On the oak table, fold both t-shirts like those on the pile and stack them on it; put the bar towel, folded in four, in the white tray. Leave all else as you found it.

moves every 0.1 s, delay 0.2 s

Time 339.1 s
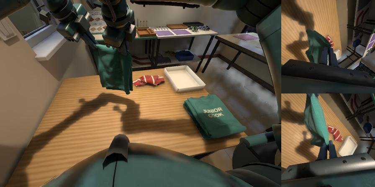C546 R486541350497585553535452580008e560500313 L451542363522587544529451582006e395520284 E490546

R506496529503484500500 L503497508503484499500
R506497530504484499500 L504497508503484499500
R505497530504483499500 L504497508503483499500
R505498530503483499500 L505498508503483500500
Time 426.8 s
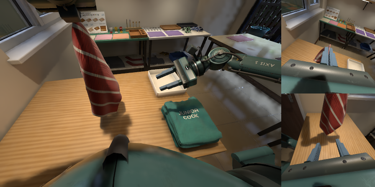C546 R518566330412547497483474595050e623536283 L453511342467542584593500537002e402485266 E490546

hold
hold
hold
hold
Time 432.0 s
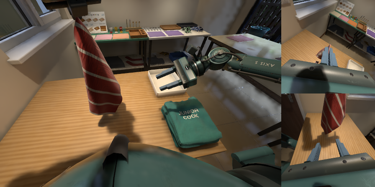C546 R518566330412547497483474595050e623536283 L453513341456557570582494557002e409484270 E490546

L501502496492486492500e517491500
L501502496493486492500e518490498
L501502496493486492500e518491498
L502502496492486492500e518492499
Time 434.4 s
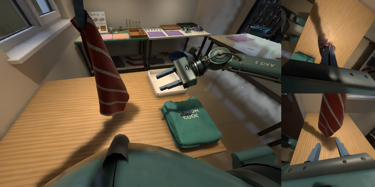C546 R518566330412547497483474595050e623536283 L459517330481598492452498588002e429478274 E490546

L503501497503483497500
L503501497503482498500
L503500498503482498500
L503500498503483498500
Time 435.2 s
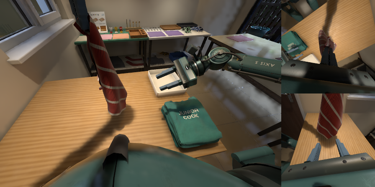C546 R518566330412547497483474595050e623536283 L462517328493599493414498551002e425476270 E490546

L503501498503483498500e492501499
L503500498503482498500
L502500499503482498500
L502500499502483499500
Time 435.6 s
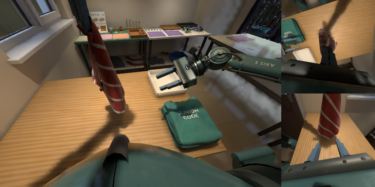C546 R518566330412547497483474595050e623536283 L463517327498600496404499527002e422476269 E490546

L502500499502486499500e496500498
L502500499502490499500
L501500499501495499500
hold
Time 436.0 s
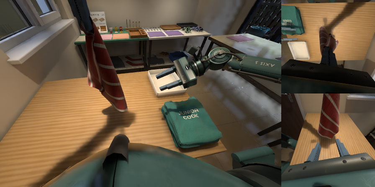C546 R518566330412547497483474595050e623536283 L464518326500600500400500503002e420476267 E490546

L500500500
hold
hold
hold
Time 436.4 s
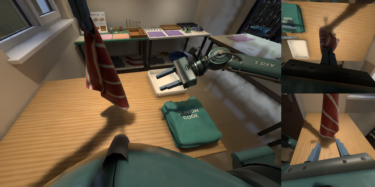C546 R518566330412547497483474595050e623536283 L464518326501600500400501501002e420476267 E490546

hold
hold
hold
hold
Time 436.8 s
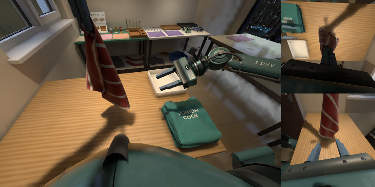C546 R518566330412547497483474595050e623536283 L464518326501600500400501501002e420476267 E490546

hold
hold
hold
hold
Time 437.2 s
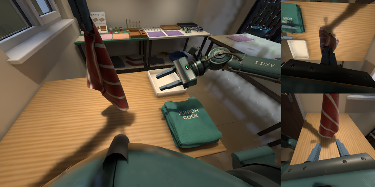C546 R518566330412547497483474595050e623536283 L464518326501600500400501501002e420476267 E490546

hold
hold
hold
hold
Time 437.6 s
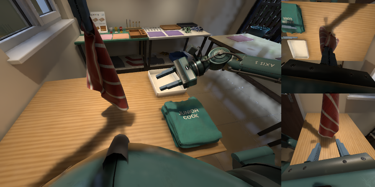C546 R518566330412547497483474595050e623536283 L464518326501600500400501501002e420476267 E490546

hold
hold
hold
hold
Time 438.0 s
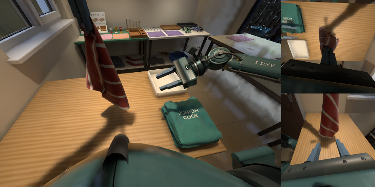C546 R518566330412547497483474595050e623536283 L464518326501600500400501501002e420476267 E490546

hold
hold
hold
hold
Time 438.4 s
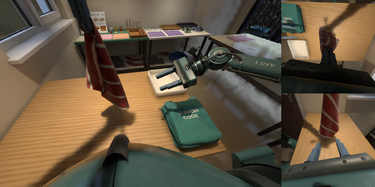C546 R518566330412547497483474595050e623536283 L464518326501600500400501501002e420476267 E490546

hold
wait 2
R503500499499500499500 L509500497500496500500
R507501498499500498500 L518501494500492500500
R511501498499501497500 L528502490500487501500e511499504
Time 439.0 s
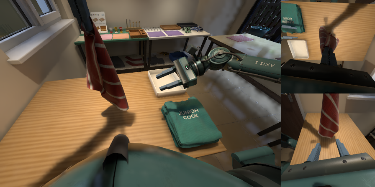C546 R518566330412547497482474595050e623536283 L465518326501600500400501500002e420476267 E490546

R513501497498501495500 L533503488500484500500e513500506
R513501497498501495500 L533506489500483500500e513502507
R513501497498501495500 L531507490500482499500e513501506
R512501497498501495500 L527508491500482499500
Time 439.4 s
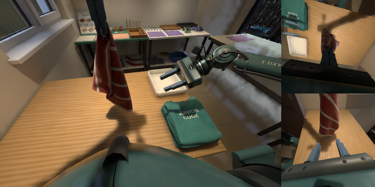C546 R523567329414552496482477596050e624536281 L477519322500600500402500480002e425475268 E490546

R511501496498500494500 L523509492500483500500e512499503
R510501496498500494500 L518511494500483500500e508503506
R509501497498501495500 L514512496500482500500e504505507
R507501497498501495500 L510512497500482499500e501505507
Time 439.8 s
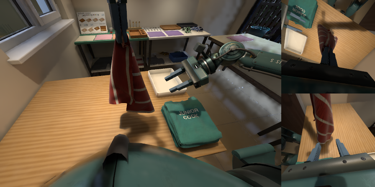C546 R528567328419558496481481596050e626535278 L489523318500600500411500455002e431475270 E490546

R507501496498501495500 L506512498500483499500
R506501496497501494500 L501514500500483500500
R506501497497501493500 L499517501500482500500e498503503
R505502497498501493500 L497520502500482500500e494507507
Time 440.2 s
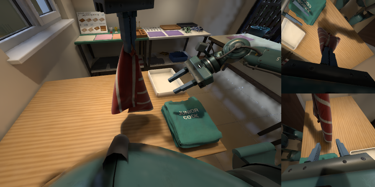C546 R532568326424564495482486597050e627535276 L492528317500600500426501433002e432476272 E490546

R505502497498501493500 L495522503500483500500
R504502496498501493500 L494522504500484500500
R502502496498501494500 L491521505500486500500
R500503496497501495500 L484521508500489500500
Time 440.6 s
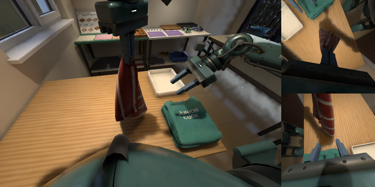C546 R534568325431572494482492598050e626534277 L491537318500600500446500416002e430478274 E490546

R499503496497501496500 L477521511500492500500
R499504496498501497500 L471521514500493500500
R499504496498500497500 L468520515500492500500
R498504496498500496500 L469521515500493500500e484507501
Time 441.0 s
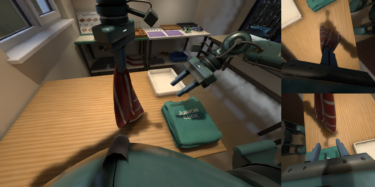C546 R534570323436577492483496599050e626533278 L483547322500600500460500408002e426481276 E490546

R497505496498500496500 L471522514500495500500
R498505496499500497500 L473522513501496500500
R498504497500500498500 L474522513501497500500e479518507
R497504497500500498500 L473522513500498500500e480520508
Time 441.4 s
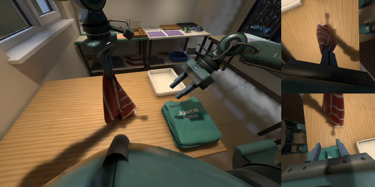C546 R533572321440580490483500599050e625532280 L469556328501600500469500405002e418484277 E490546

R497505498501500497500 L474522513500498500500
R497505497501500497500 L474523512500498500500
R497504497500500497500 L475523512500498500500
R496505497500500497500 L475524512500498500500e485520505
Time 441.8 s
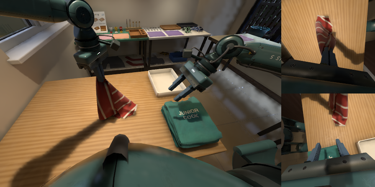C546 R532574320444582491483500599050e624532281 L458566334501600500472500404002e410492279 E490546

R496505497501500497500 L476525512500498500500e485523506
R496505497501500497500 L476525512
R496505497500500497500 L477525511501499500500
R495506498500500497500 L478526511e487523503
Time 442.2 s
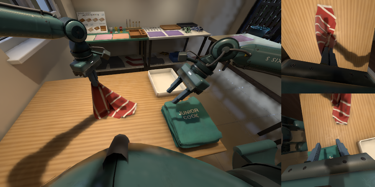C546 R531576319447585491483500599050e623532283 L447577339501600500474500403002e404500281 E490546

R495506498501500497500 L478527511500500499500e487526504
R494506498501500497500 L478528510
R494506497500500498500 L479528510500500499500
R494506497500500498500 L481529510500500499500
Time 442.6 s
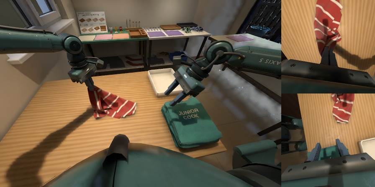C546 R529579318451587492483500599050e621531286 L437589344502600500475500403002e398510283 E490546

R494506497501500497500 L482530509500499499500
R494506498501500496500 L483531508500499498500
R493507497501500496500 L485531507500500498500
R493507497501500495500 L486532507500500498500e497527503
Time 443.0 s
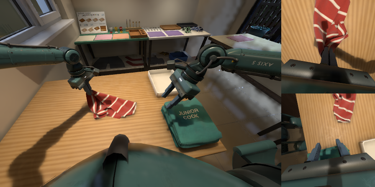C546 R526582316455589493483500599050e619531289 L428603348503600499475500403002e396519285 E490546

R494507496501500495500e490493511 L488532506
R494505497500500496500 L490527505500500499500
R496504498500500498500 L494519503500500499500
L498510501
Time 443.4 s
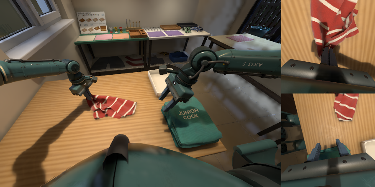C546 R523585315462592494483500599050e615529294 L422617350506600499475500403002e395530286 E490546

hold
L500499501
hold
L500500500
R498500500500500499500
